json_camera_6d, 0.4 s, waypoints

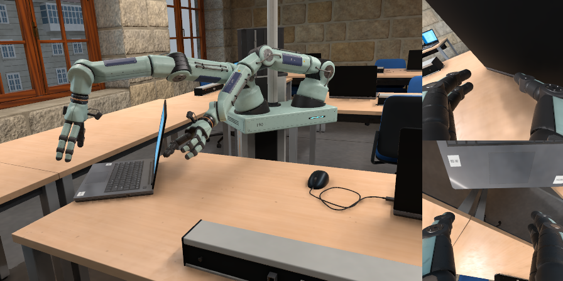R -512 30 1275, -22 95 23, 5 24 -97, 152, tips 0 -92 177, 15 90 178, -15 90 178. L -122 43 1256, -55 59 -60, -70 7 71, 88, tips 0 56 177, 15 -54 178, -15 -54 178. Camera 475, -5 -96 -27
{"right": {"position": [-0.512, 0.030, 1.275], "rotation": [0.974, 0.201, 0.103, 0.052, 0.243, -0.969], "gripper": 0.152, "thumb": [0.000, -0.092, 0.177], "index": [0.015, 0.090, 0.178], "middle": [-0.015, 0.090, 0.178]}, "left": {"position": [-0.122, 0.043, 1.256], "rotation": [-0.462, -0.806, -0.371, -0.698, 0.073, 0.712], "gripper": 0.088, "thumb": [0.000, 0.056, 0.177], "index": [0.015, -0.054, 0.178], "middle": [-0.015, -0.054, 0.178]}}

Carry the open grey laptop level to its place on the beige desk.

{"right": {"position": [-0.511, 0.066, 1.285], "rotation": [0.974, 0.201, 0.102, 0.051, 0.243, -0.969], "gripper": 0.152, "thumb": [0.000, -0.092, 0.177], "index": [0.015, 0.090, 0.178], "middle": [-0.015, 0.090, 0.178]}, "left": {"position": [-0.121, 0.078, 1.267], "rotation": [-0.461, -0.807, -0.369, -0.698, 0.073, 0.712], "gripper": 0.088, "thumb": [0.000, 0.056, 0.177], "index": [0.015, -0.055, 0.178], "middle": [-0.015, -0.055, 0.178]}}
